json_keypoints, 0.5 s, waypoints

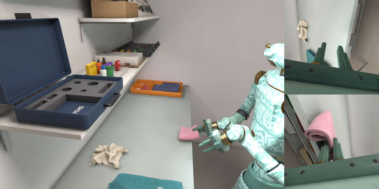R 500 -50 854, 93 1 -36, 36 -1 93, 9. L 468 230 925, 75 -14 -65, -64 12 -76, 29. Base. Camera 609 1168 1606, 19 -90 -38, -98 -21 0
{"right": {"points": [387.5, -50.9, 896.9, 494.5, -49.7, 840.5, 504.9, -50.0, 868.0]}, "left": {"points": [378.9, 246.9, 1003.5, 452.6, 233.1, 906.7, 484.0, 227.2, 943.8]}, "base": [0.0, 0.0, 0.000]}

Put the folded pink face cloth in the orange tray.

{"right": {"points": [450.8, -80.3, 1064.3, 544.0, -79.6, 987.6, 557.6, -79.8, 1008.2]}, "base": [-0.2, 0.1, 0.001]}
